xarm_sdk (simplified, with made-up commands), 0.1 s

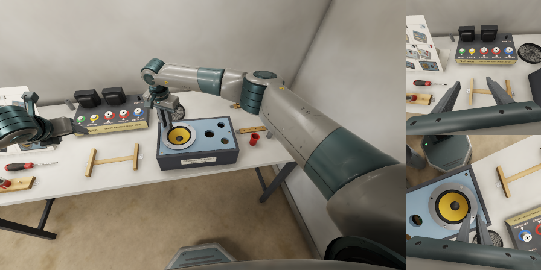R 661 90 137, 0 0 -100, 48 88 0, 16. L 585 425 211, 56 14 -82, 24 -97 0, 78. Base. Camera 131 -5 723, 61 -7 -79, -11 -99 0
right.set_servo_cartesian([660.7, 89.9, 136.6, -180.0, 0.3, 151.3])
right.set_gripper_position(103)
left.set_servo_cartesian([585.4, 425.2, 211.1, 180.0, -34.9, 13.8])
left.set_gripper_position(517)
base.move(0.0, 0.0, 0.0)

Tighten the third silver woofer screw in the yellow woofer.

right.set_servo_cartesian([660.8, 90.2, 135.9, -179.9, 0.2, 189.8])
left.set_servo_cartesian([585.4, 425.3, 211.0, 180.0, -34.9, 13.8])
base.move(-0.2, 0.1, 0.0)
